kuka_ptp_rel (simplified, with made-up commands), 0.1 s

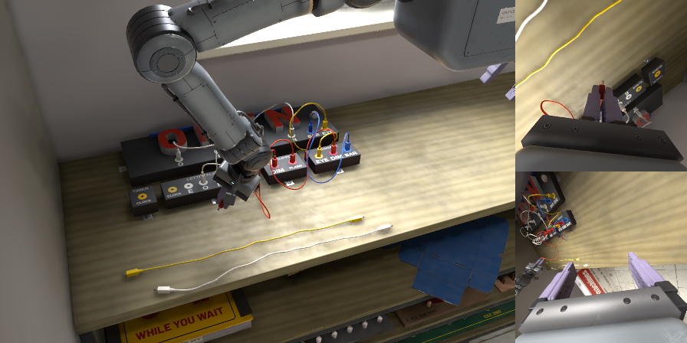R joints -53 50 33 132 -73 -5 -70, 209 -319 240, 13 51 -85, -18 -83 -53, 94. L joints 15 79 -94 114 14 -48 35, 216 444 69, 36 24 -90, 63 65 42, 11. Torso joints 627. Base. Camera -694 687 897, 74 -27 -62, -34 -94 0

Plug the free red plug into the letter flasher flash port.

L: PTP_REL {A1 -0.38, A2 -0.70, A3 0.27, A4 -0.31, A5 2.63, A6 1.37, A7 1.32}
L: GRIP(0.0)
